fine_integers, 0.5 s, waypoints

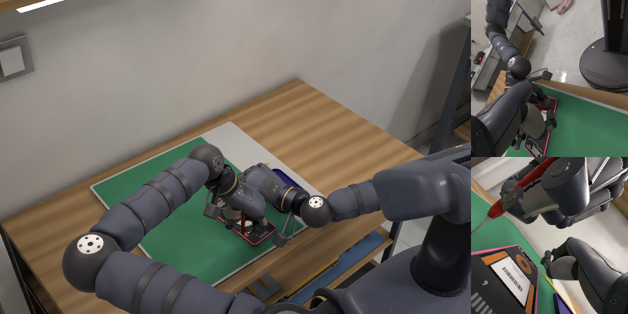R 608 68 836, 73 25 -64, 46 51 73, 0, tips 35 65 102, 21 42 64, 5 40 64, -10 38 59, -22 38 55. L 464 116 853, 14 8 -99, 37 92 13, 0, tips 18 -37 106, 18 -57 108, 6 -45 63, -10 -43 56, -22 -42 51. Base. Camera -283 470 1796, 69 -31 -66, -39 -92 2
60829,6844,83626,10407,21583,7904,0,3483,6522,10186,2068,4171,6396,536,4004,6423,-986,3797,5899,-2212,3779,5486,46417,11572,85304,5838,29583,1600,0,1801,-3657,10633,1844,-5713,10771,636,-4518,6333,-992,-4281,5646,-2166,-4156,5136,0,0,0

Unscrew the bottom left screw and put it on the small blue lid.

60859,6796,83590,10414,21585,7905,0,3431,6546,10167,2059,4167,6455,538,3973,6426,-988,3801,5892,-2180,3737,5499,46477,11492,86052,5845,29602,1603,0,1888,-4384,10248,1946,-5161,10462,638,-4530,6333,-1003,-4293,5654,-2131,-4157,5136,2,-1,-1
